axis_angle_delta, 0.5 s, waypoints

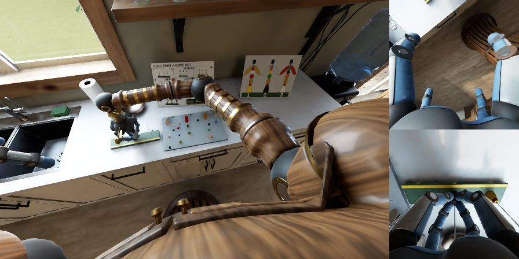R 593 215 62, 0 0 -100, 77 64 0, 14, tips 0 -15 179, 16 0 179, 0 18 179, -17 0 178. L 265 360 484, 0 0 -100, 15 -99 0, 195, tips 0 110 179, 110 0 179, 0 -110 179, -110 0 179. Base. Camera 102 -17 750, 52 -17 -84, -30 -95 0

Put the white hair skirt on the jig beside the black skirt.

right position: 0.0 0.0 0.3; gripper: 2.3; thumb: 0.0 -0.7 0.0; index: 0.6 0.0 0.0; middle: 0.0 0.3 0.0; ring: -0.4 0.0 0.1
left position: 0.0 0.0 0.0; ring: 0.0 0.0 0.0
base: 0.0 0.0 0.0
